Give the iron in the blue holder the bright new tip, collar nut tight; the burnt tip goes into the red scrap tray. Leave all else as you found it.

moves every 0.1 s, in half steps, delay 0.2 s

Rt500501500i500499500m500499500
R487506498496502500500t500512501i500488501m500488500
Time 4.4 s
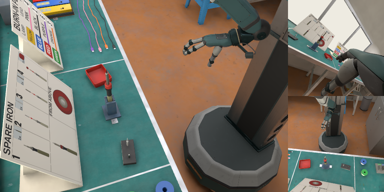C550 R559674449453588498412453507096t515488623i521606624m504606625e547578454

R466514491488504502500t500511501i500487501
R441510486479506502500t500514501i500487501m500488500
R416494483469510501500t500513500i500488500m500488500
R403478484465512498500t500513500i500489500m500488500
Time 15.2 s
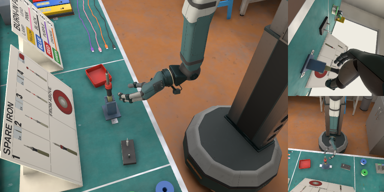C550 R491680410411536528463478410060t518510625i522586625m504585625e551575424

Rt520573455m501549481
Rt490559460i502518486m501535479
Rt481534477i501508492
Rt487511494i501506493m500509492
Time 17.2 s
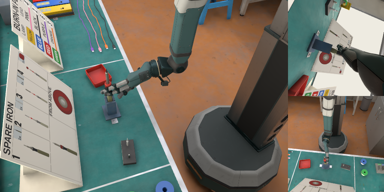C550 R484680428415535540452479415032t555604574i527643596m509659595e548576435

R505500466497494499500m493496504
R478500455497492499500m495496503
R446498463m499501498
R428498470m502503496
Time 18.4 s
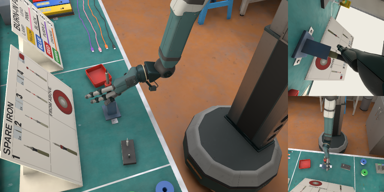C550 R469680418414536536455478414029t555604574i527643596m505652604e550579432

R567502557496508500500m496498502
R557502544m495497503
R540502524i500499501m495495506
R521502498497500499500i500500501m494495506
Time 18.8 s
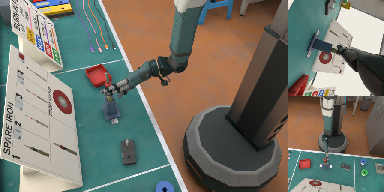C550 R482680427415535539452479415033t555604574i527643596m509660594e548576435

R505500466497494499500m494495505
R478500455497492499500m496496503
R446498463m500501499
R428498470500498500500m502503496
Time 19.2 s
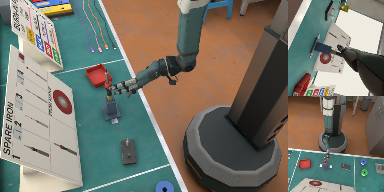C550 R487680424414536537454478414029t555604574i527644597m502651605e549576432

R425498465500496500500m503504495
R439498467
R460500476499498498500m501503496
R481500503499502498500
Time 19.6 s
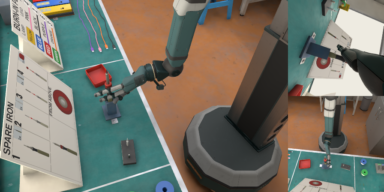C550 R472680417413535535456477413029t555604574i527644597m504651605e550579431

R499500532500506500500
R523500547500506500500
R550500548500506500500m500502497
R564500552497506499500m498499500
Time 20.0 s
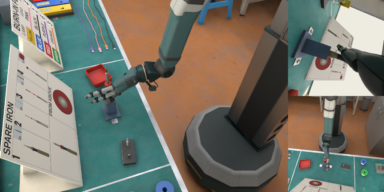C550 R469680418414536536455478414029t555604574i527644597m505652604e550579432

R566502556495508498500m496496504
R556502545m495496504
R539502527m495494506
R520502499497500499500m494494506
